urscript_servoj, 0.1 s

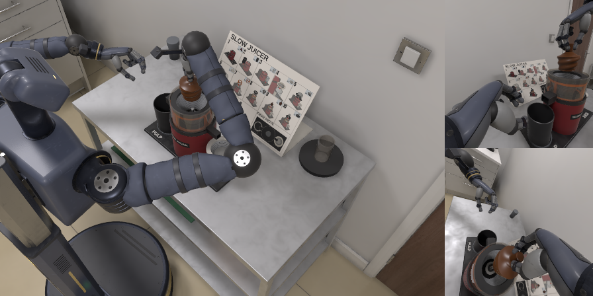R joints 102 45 -66 106 97 -83 18, 490 -117 368, 0 0 -100, 68 73 0, 13, tips 16 32 124, 25 59 125, 6 62 125, -10 42 56, -22 42 50. L joints 56 72 -56 125 90 -28 32, 483 134 231, 3 -69 -72, -88 32 -35, 28, tips 15 -25 124, 24 -68 126, 6 -68 125, -10 -40 66, -22 -39 60. Torso joints 633. Base. Camera -186 -764 1245, 47 36 -80, 62 -79 1
servoj([1.7837, 0.7892, -1.1601, 1.8534, 1.6903, -1.4425, 0.3149]) # right
rq_move(220) # right
set_thumb([0.016, 0.032, 0.124]) # right
set_index([0.025, 0.059, 0.125]) # right
set_middle([0.006, 0.062, 0.125]) # right
set_ring([-0.010, 0.042, 0.056]) # right
set_little([-0.022, 0.042, 0.050]) # right
servoj([0.9694, 1.2510, -0.9807, 2.1731, 1.5665, -0.4910, 0.5572]) # left
rq_move(181) # left
set_thumb([0.015, -0.025, 0.124]) # left
set_index([0.024, -0.068, 0.126]) # left
set_middle([0.006, -0.068, 0.125]) # left
set_ring([-0.010, -0.040, 0.066]) # left
set_little([-0.022, -0.039, 0.060]) # left
set_torso([0.633])
set_base([0.000, 0.000, 0.0000])

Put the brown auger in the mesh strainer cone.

servoj([1.7745, 0.7998, -1.1587, 1.8687, 1.6850, -1.4325, 0.3169]) # right
rq_move(255) # right
set_thumb([0.017, 0.053, 0.117]) # right
set_index([0.022, 0.049, 0.122]) # right
set_middle([0.006, 0.051, 0.120]) # right
set_ring([-0.010, 0.042, 0.057]) # right
set_little([-0.021, 0.041, 0.051]) # right
servoj([0.9701, 1.2504, -0.9808, 2.1743, 1.5631, -0.4921, 0.5612]) # left
set_little([-0.021, -0.039, 0.059]) # left
